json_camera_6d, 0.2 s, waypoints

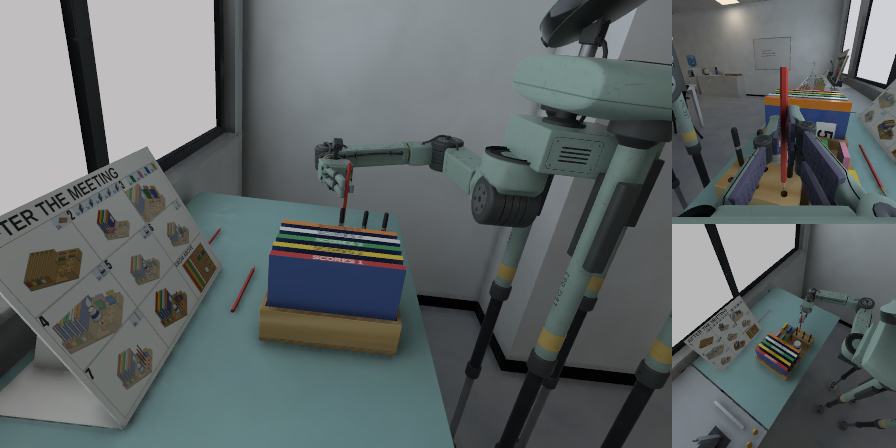R 23 -87 933, 21 42 -88, -97 0 -24, 7. Base. Camera 1269, 10 -91 -41
{"arm": {"position": [0.023, -0.087, 0.933], "rotation": [0.102, -0.905, -0.412, -0.971, -0.002, -0.237], "gripper": 0.007}, "base": [0.000, 0.000, 0.000]}

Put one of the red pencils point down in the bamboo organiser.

{"arm": {"position": [0.021, -0.080, 0.937], "rotation": [0.102, -0.905, -0.413, -0.972, -0.002, -0.237], "gripper": 0.000}, "base": [0.000, 0.000, 0.000]}
